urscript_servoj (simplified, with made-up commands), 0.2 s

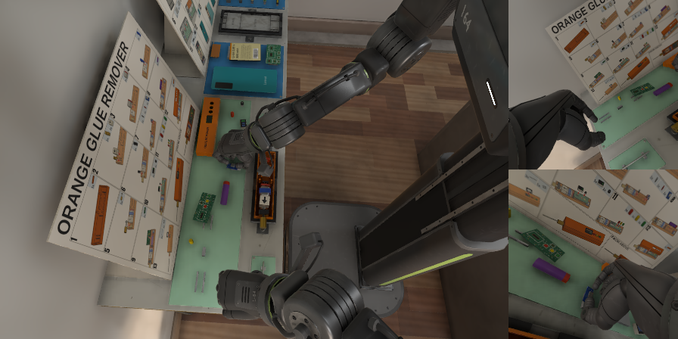R joints 2 8 -40 93 -23 -66 61, 426 -51 10, 1 5 -100, 97 -23 0, 7, tips 15 25 90, 15 53 91, 5 37 63, -8 34 56, -18 33 50. L joints -9 57 -28 127 18 -52 58, 383 221 128, 1 -21 -98, -100 0 -1, 9, tips 12 -24 105, 13 -55 105, 6 -36 62, -8 -34 55, -18 -32 50. Torso joints 921. Base. Camera 369 298 687, 1 -45 -89, -100 -6 2
right: servoj([0.0272, 0.1392, -0.6964, 1.6152, -0.3999, -1.1466, 1.0685])
right: rq_move(232)
right: set_thumb([0.015, 0.025, 0.090])
right: set_index([0.015, 0.053, 0.091])
right: set_middle([0.005, 0.037, 0.063])
right: set_ring([-0.008, 0.034, 0.056])
right: set_little([-0.018, 0.033, 0.050])
left: servoj([-0.1588, 0.9913, -0.4850, 2.2179, 0.3097, -0.9088, 1.0181])
left: rq_move(226)
left: set_thumb([0.012, -0.024, 0.105])
left: set_index([0.013, -0.055, 0.105])
left: set_middle([0.006, -0.036, 0.062])
left: set_ring([-0.008, -0.034, 0.055])
left: set_little([-0.018, -0.032, 0.050])
set_torso([0.921])
set_base([0.000, 0.000, 0.0000])

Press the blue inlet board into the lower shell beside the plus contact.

right: servoj([0.0280, 0.1375, -0.6968, 1.6048, -0.4025, -1.1384, 1.0724])
right: set_ring([-0.009, 0.034, 0.055])
right: set_little([-0.018, 0.033, 0.051])
left: rq_move(225)
left: set_thumb([0.012, -0.023, 0.105])
left: set_index([0.012, -0.054, 0.105])
left: set_middle([0.006, -0.036, 0.061])
set_base([0.000, 0.000, 0.0001])
